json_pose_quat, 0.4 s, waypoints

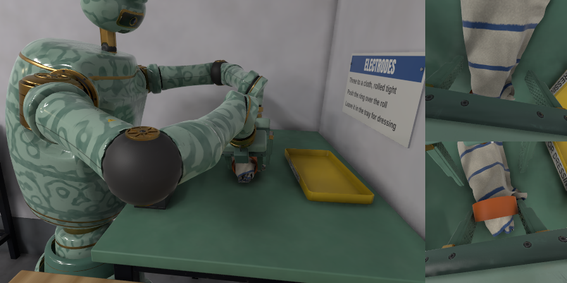R 495 -58 906, 14 59 -79, 99 -12 8, 67. L 508 20 895, -1 -20 -98, 99 -11 1, 104. Base. Camera 446 -752 1184, -5 95 -30, 100 6 3
{"right": {"position": [0.495, -0.058, 0.906], "rotation": [0.182, -0.700, -0.637, -0.266], "gripper": 0.067}, "left": {"position": [0.508, 0.020, 0.895], "rotation": [0.071, 0.742, 0.663, -0.073], "gripper": 0.104}, "base": [0.000, 0.000, 0.000]}

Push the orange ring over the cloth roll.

{"right": {"position": [0.494, -0.058, 0.908], "rotation": [0.183, -0.699, -0.637, -0.268], "gripper": 0.052}, "left": {"position": [0.513, -0.009, 0.891], "rotation": [0.088, 0.740, 0.661, -0.091]}}
